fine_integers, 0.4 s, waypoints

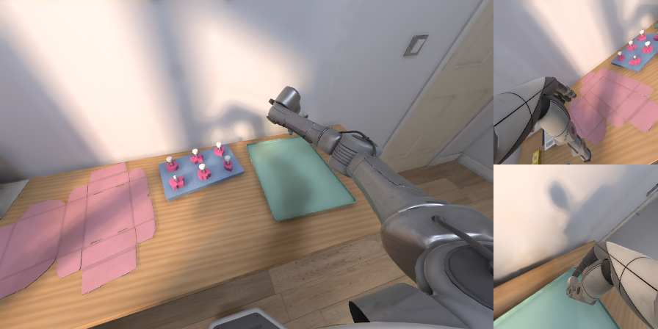R 818 -444 75, 0 -1 -100, 44 -90 1, 9, tips 15 32 134, 17 67 135, 7 48 68, -11 46 61. L 380 500 325, 0 0 -100, -100 0 0, 104, tips 9 10 133, 25 -112 135, 7 -113 135, -11 -113 131. Base. Head -15 44. Camera 134 -20 596, 69 -18 -70, -26 -97 0
81754,-44415,7487,30498,7043,34,922,1548,3188,13413,1656,6699,13522,743,4760,6816,-1119,4567,6068,38010,49985,32518,22188,-22194,-1,10370,876,994,13308,2490,-11244,13485,651,-11260,13530,-1138,-11327,13128,0,0,0,-2595,7740

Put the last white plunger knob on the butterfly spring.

78079,-31082,12103,29169,11625,11,0,1647,3980,13218,1768,5930,13312,733,4760,6883,-1116,4530,6112,38022,50032,32495,22187,-22190,-12,10370,877,994,13308,2490,-11244,13485,651,-11260,13530,-1138,-11327,13128,-10,12,1,-2587,7741
